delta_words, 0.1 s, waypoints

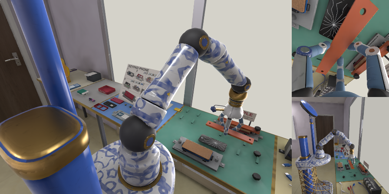R 407 529 603, 1 100 0, 64 -1 77, 43, tips 0 -34 147, 23 14 145, -24 13 146. Base. Camera 623, -1 48 88, 100 3 0

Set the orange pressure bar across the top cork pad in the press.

R left 49 up 1 near 18 cw 1 close 15t500516494i496489497m504489497 B500500500
